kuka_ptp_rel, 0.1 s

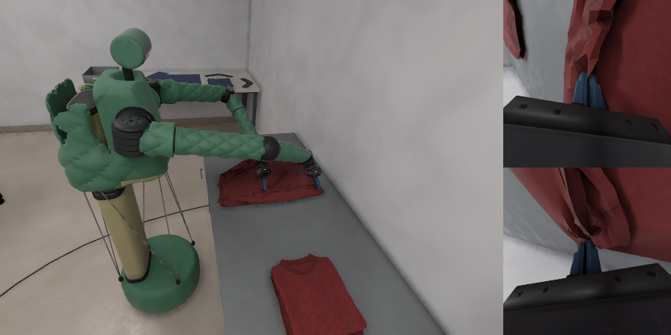R joints 83 3 -124 49 66 -73 61, 1035 -80 828, 35 -54 -77, 11 84 -54, 2. L joints 78 33 -112 102 101 -23 52, 694 -58 840, 0 -72 -70, 0 70 -72, 4. Torso joints 778. Base. Camera 317 -1151 1814, 21 79 -58, 98 -21 5

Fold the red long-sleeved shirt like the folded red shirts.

R: GRIP(2.3)
L: PTP_REL {A1 0.04, A2 -0.10, A3 -0.06, A4 0.01, A5 -0.13, A6 0.06, A7 0.21}
L: GRIP(2.6)
